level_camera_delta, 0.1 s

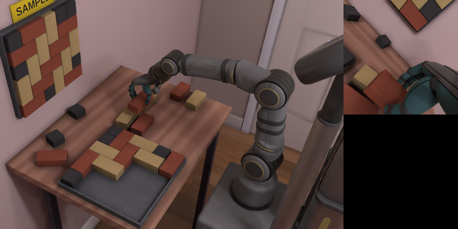R -46 847 1043, -1 100 2, -85 -2 53, 38, tips 13 14 105, 18 64 105, 3 65 105. Base. Camera 940, 5 66 75, 100 -7 0

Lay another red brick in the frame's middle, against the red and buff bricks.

R503499428500498500485t502526494i499484497m500490498 B500500500
